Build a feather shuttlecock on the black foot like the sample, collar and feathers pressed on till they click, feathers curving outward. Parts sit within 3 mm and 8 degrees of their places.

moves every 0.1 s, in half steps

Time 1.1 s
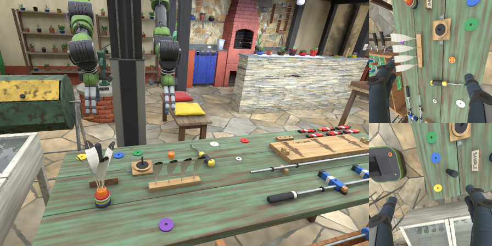C525 R406579459500600500517500401126t500425646i512574647m488574647e379493518 L484579457508588453485548586126t500575645i512426647m488426647e467525554

R497496510 L498498503
hold
hold
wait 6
R493498508t500501500i500499500m500499500 L500498500
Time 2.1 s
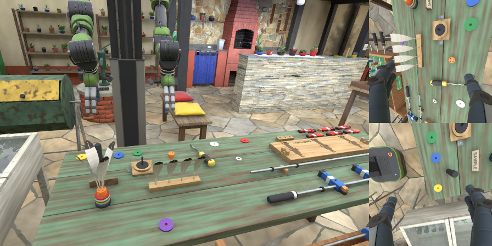C525 R407579459500600500517500401126t500425646i512574647m488574647e379493518 L484579457508588453485548587126t500575645i512426647m488426647e467525554

R487508506497496498500t500509500i500491500m500491500e495518504 L501498491498502499500
R476522504495488497500t500512500i500488500m500488500e487538513 L501498479498504496500
R460548504489478496500t500511500i500489500m500489500e475572530 L497490459498506492500
R444568504485466494500t500510499i500490499m500490499e467586539 L493478442500508488500
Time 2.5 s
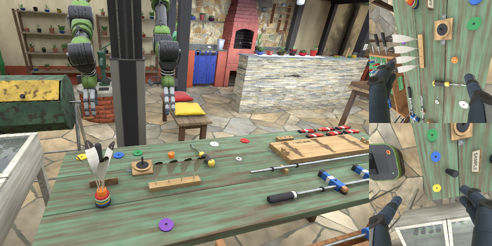C525 R404583459501600498523497403109t500436646i512562647m488562647e377499520 L484579454509587452487549586126t500575645i512426647m488426647e467522551

R429586509484456492500t500511500i500489500m500489500 L485456431505508484500
R422594514482450494500t500511500i500489500m500489500 L479436429511508486500
R415596526486446496500t500512500i500488500m500488500 L477420442513506487500
R413590537488442500500t500511497i500489496m500489496 L480416455512502491500
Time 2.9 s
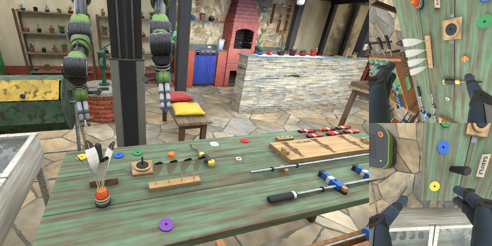C525 R391599460507599490548487413083t500449646i512549647m488549647e370516530 L482570441514589456495545589126t500575645i512426647m488426647e465504537

R411580552493442503500t500511492i500489491m500489491 L482430475511502493500
R411568563496442507500t500513486i500487485m500487485 L488446488509500496500
R408552576499444509500t500508497i500497500m500497500 L493468500
R407538582502448508500t500516495i500489498m500489498
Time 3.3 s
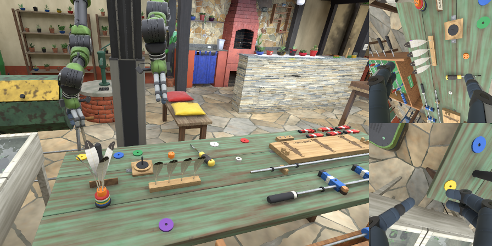C525 R376612469509599490575487436053t500464636i512535636m488535636e362531545 L479561437517591461497540592126t500575645i512426647m488426647e463486528

R405520588504452509500t500502496i500498497m500498497 L498492511
R405504588505454508500t500511494i500490494m500490494
R403490589503456507500t500518491i500485493m500485493
R402480586503458507500t500497500i500503500m500503500
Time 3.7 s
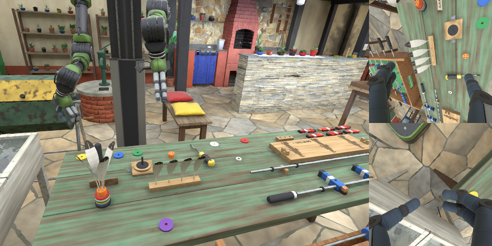C525 R362614482507600494589491456037t500473632i512528634m488528634e354542564 L479560437517591461497540592126t500575645i512426647m488426647e463486528

R404472587503458507500t500489499i500507498m500507498
R405468588505458508500
R414466586504460509500t500493499
R423468582506462510500
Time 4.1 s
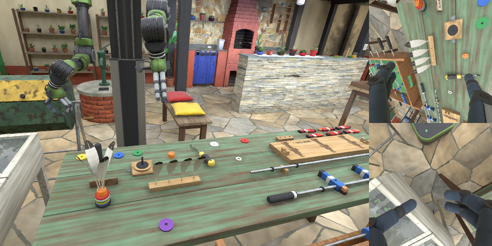C525 R345610496505600497598494480046t500468630i512531632m488531632e349548583 L479560437517591461497540592126t500575645i512426647m488426647e463486528

R443472568504470509500
R460480551503480507500
R479488527502488504500
R490494513
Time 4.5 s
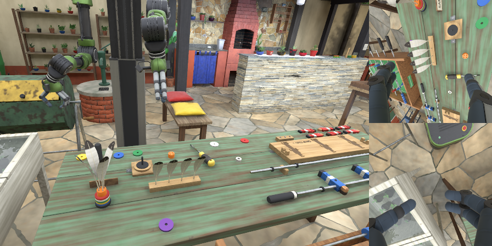C525 R335605508501600500600499497049t500466630i512532631m488532631e347549594 L479560437517591461497540592126t500575645i512426647m488426647e463486528

hold
hold
hold
hold
hold
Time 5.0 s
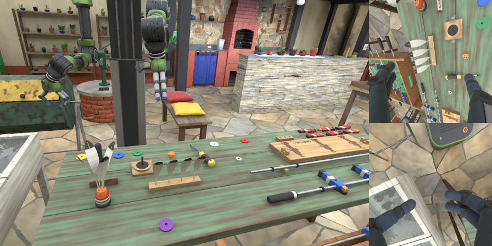C525 R334605508500600500600500498049t500466630i512532631m488532631e347549594 L479560437517591461497540592126t500575645i512426647m488426647e463486528

hold
R501498503
R502498504
hold
hold
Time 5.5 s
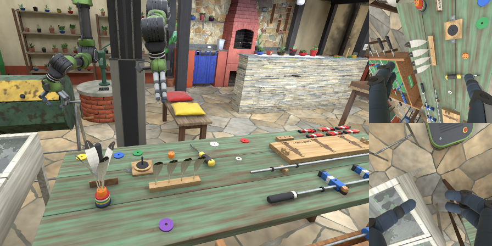C525 R335605508500600500600500498049t500466630i512532631m488532631e347549594 L479560437517591461497540592126t500575645i512426647m488426647e463486528

hold
hold
B502502500
B508507501
B515514502
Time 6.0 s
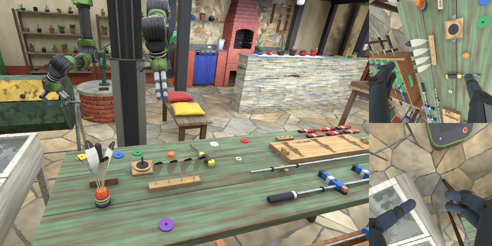C525 R336605507501600500600499498049t500466630i512532631m488532631e349549593 L480560437517591461497540592126t500575645i512426647m488426647e465486527

B521520503
B526526503
B532532504
B537536505
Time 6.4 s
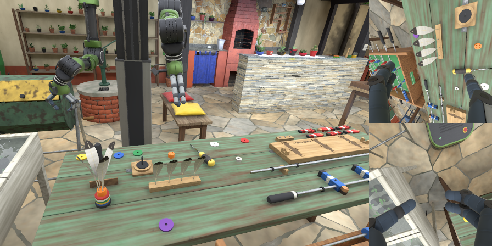C525 R352605495501600500600499499049t500466630i512532631m488532631e362549583 L498560427517591461496540592126t500575645i512426647m488426647e479485518

B541540506
B545543506
B547545506
B549547506
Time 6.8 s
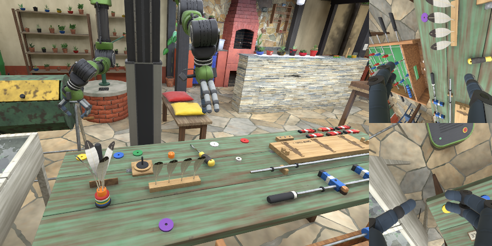C525 R377605479501600500600499501049t500466630i512532631m488532631e384549567 L523560412518591462494540592126t500575645i512426647m488426647e502485504

B550549506
R501498503 B551549506
B550548507
B548547507
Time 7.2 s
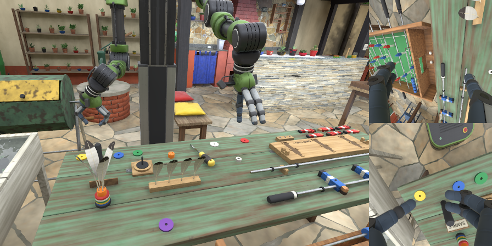C525 R405605460500600500600500503049t500466630i512532631m488532631e410549549 L553560397518591462492540591126t500575645i512426647m488426647e529486489

B545544506
B542541505
B539537505
B535533504
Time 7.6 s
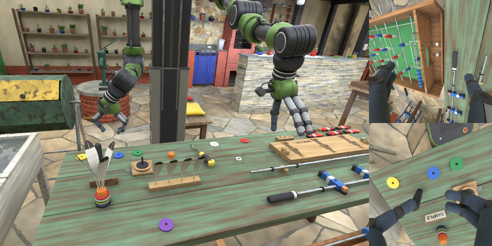C525 R428605446500600500600500504049t500466630i512532631m488532631e432549535 L577560385519591462491540591126t500575645i512426647m488426647e552486476

B529528504
B523523503
B518517502
B512511501
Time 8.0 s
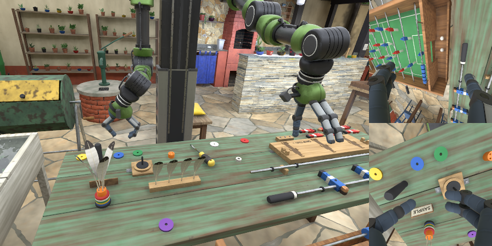C525 R440605438500600500600500505049t500466630i512532631m488532631e445549526 L590560378519591463490540591126t500575645i512426647m488426647e566486468

hold
hold
hold
hold
